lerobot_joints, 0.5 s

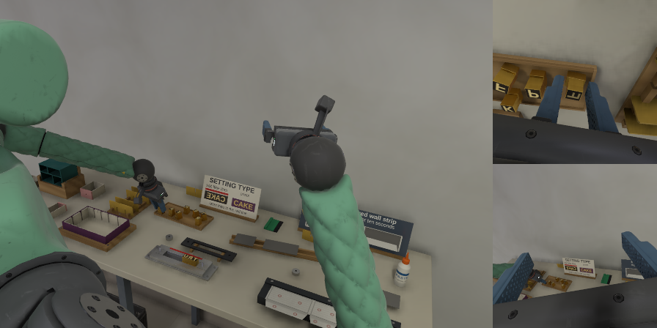R joints 45 26 -15 141 -126 72 22, 618 -66 592, 64 77 -7, 76 -64 -5, 110. L joints 57 82 -83 105 -118 52 47, 674 623 35, 33 8 -94, -23 97 0, 28. Torso joints 767. Camera 24 -533 859, 63 65 -43, 73 -68 4
{"right_j1.pos": 44.5, "right_j2.pos": 25.5, "right_j3.pos": -15.0, "right_j4.pos": 140.8, "right_j5.pos": -126.3, "right_j6.pos": 72.1, "right_j7.pos": 22.0, "right_grip.pos": 100, "left_j1.pos": 57.3, "left_j2.pos": 81.5, "left_j3.pos": -82.8, "left_j4.pos": 105.5, "left_j5.pos": -118.0, "left_j6.pos": 52.1, "left_j7.pos": 47.4, "left_grip.pos": 26, "t1.pos": 767.2}

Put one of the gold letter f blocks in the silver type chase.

{"right_j1.pos": 44.5, "right_j2.pos": 25.5, "right_j3.pos": -15.0, "right_j4.pos": 140.8, "right_j5.pos": -126.3, "right_j6.pos": 72.1, "right_j7.pos": 22.0, "right_grip.pos": 100, "left_j1.pos": 57.6, "left_j2.pos": 81.7, "left_j3.pos": -82.5, "left_j4.pos": 105.7, "left_j5.pos": -117.5, "left_j6.pos": 52.7, "left_j7.pos": 47.0, "left_grip.pos": 0, "t1.pos": 767.3}
